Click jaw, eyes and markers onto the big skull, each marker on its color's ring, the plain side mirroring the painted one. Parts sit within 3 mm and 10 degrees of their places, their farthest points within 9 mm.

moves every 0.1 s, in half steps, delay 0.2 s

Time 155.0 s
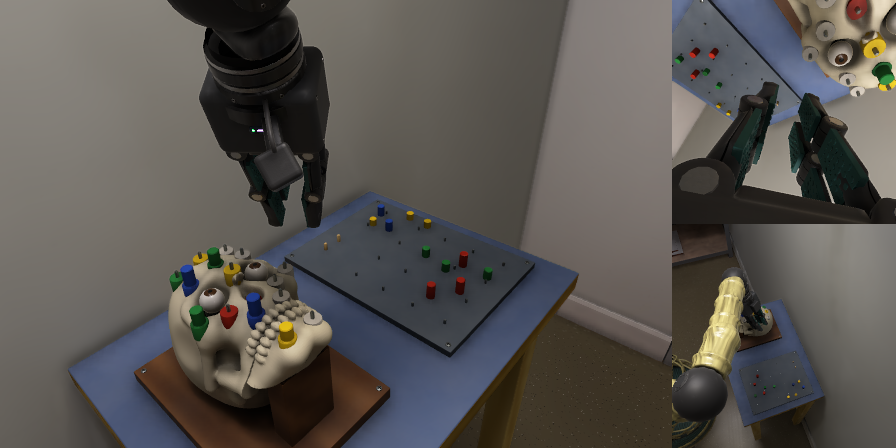C533 R493553350505591542401500513023e593456367

R534536589e547532538
R534538589e543532536
R532540588e542532533
R532540588e540534533
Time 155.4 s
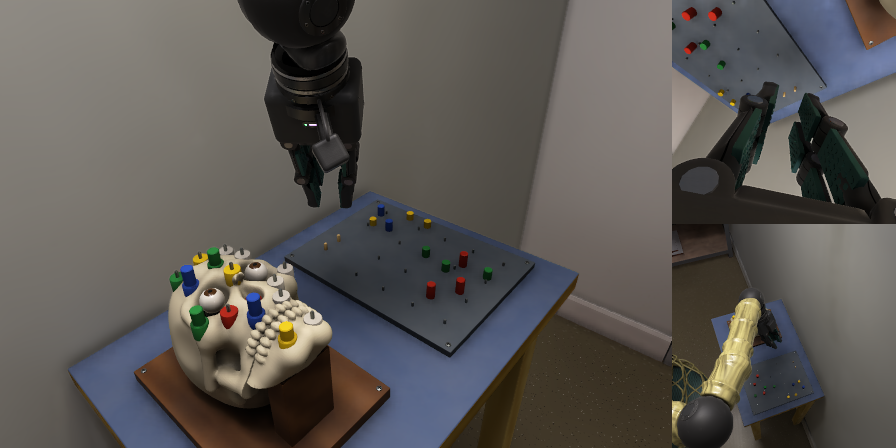C533 R500561370505591542401500513023e604463377

R533544586e539536532
R533544586e538536529
R531546585e532538527
R532546583e531536524
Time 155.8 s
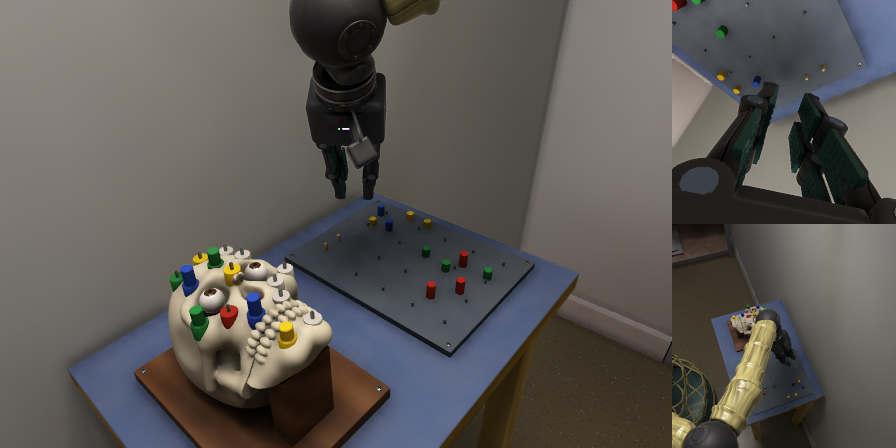C533 R508570389505591542401500513023e613471384

R529546580e529536523
R526544570e524534521
R521538557e517528516
R514528539e510520511
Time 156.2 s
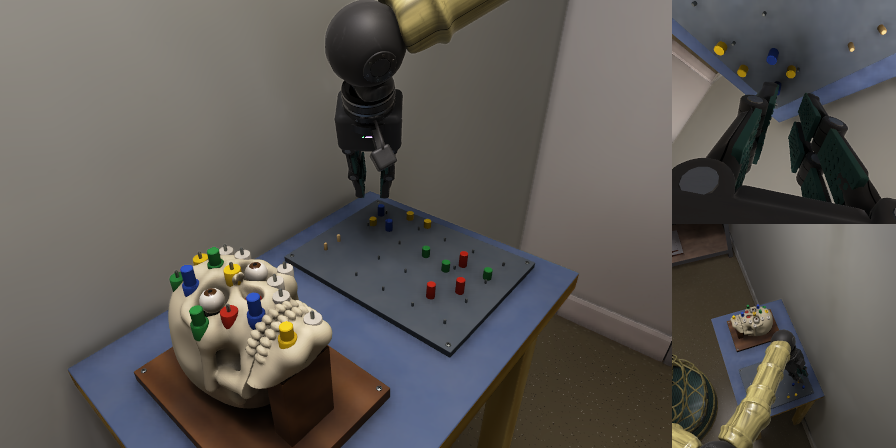C533 R514580408505591542401500513023e621479390

R507518520e504512506
R501506507e501504503
R500500500
hold
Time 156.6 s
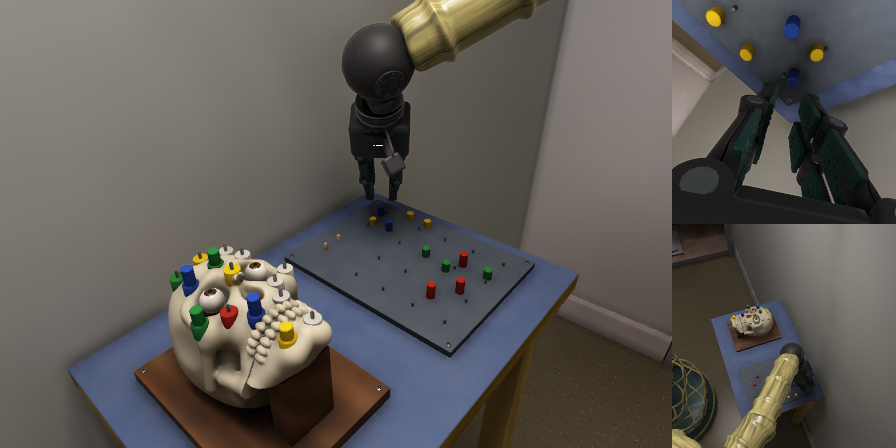C533 R518587418505591542401500513023e623484393

hold
R498510499
R499520497
R499522497
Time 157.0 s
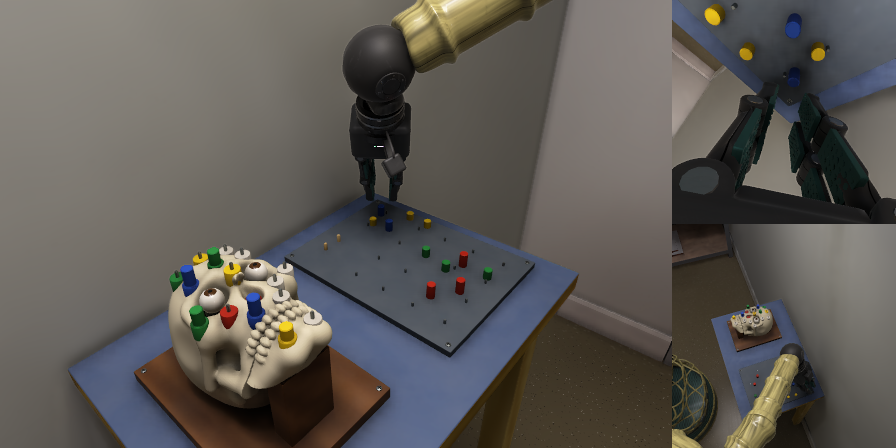C533 R518587418505590542401500513023e623484393

R500516500
R500510500
hold
hold
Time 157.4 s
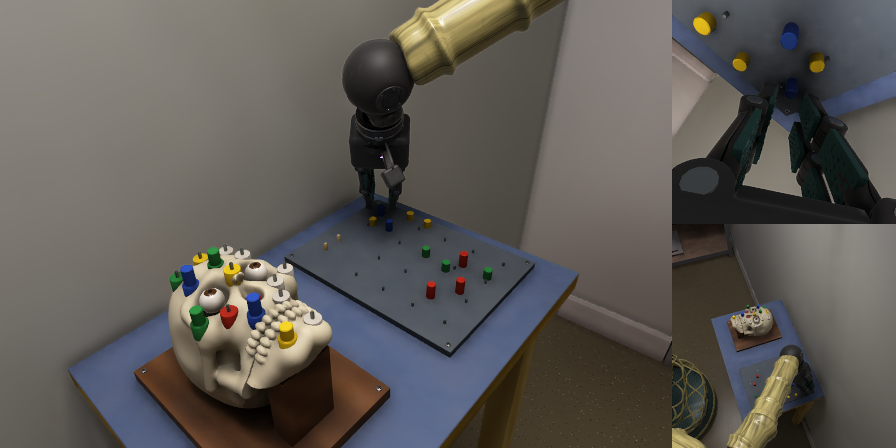C533 R518591418505590542401500513023e622485394

R500498500500500500477
hold
hold
hold
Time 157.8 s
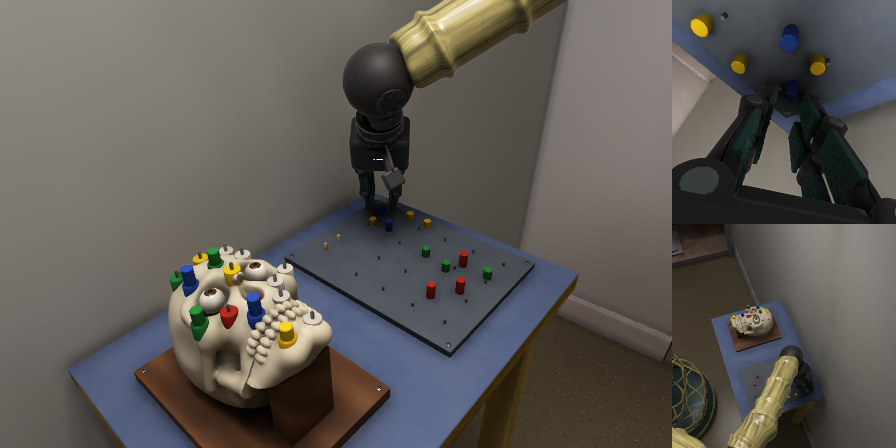C533 R518592418505590542401500513022e622485394

R499498497
R499490497
R498480495e505496498
R493466480500498500500e503488493
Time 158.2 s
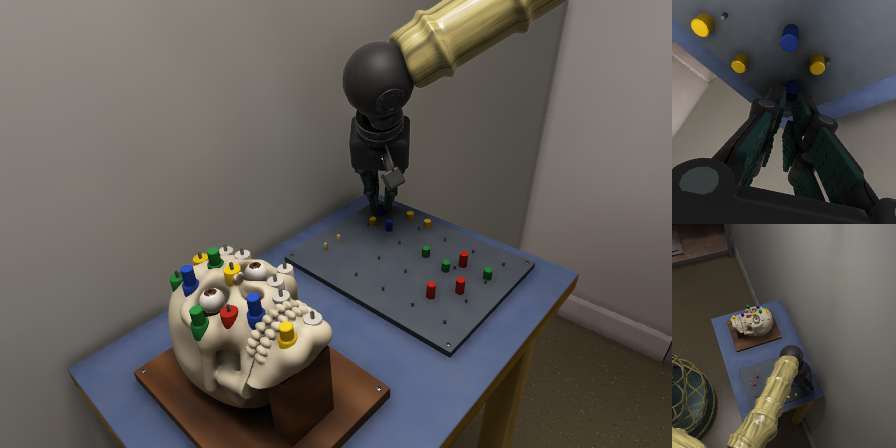C533 R518592417505590542401500513010e622485394

R486458461e497476488
R477450438500498500500e485468480
R473450421501498498500e477462477
R471454411499496497500e471462477
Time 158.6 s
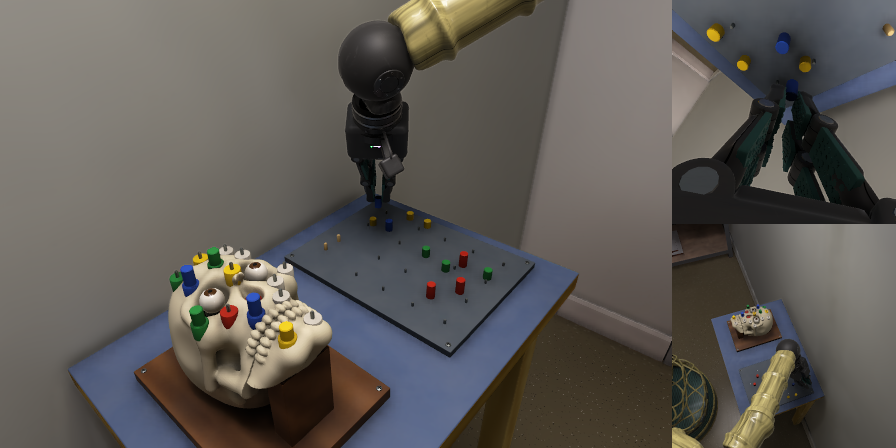C533 R516584411504590542401499512010e622482392

R469456410e467462475
R468458408500498500500e464464473
R468460408500498500500e462466473
R469462406498498499500e461466470
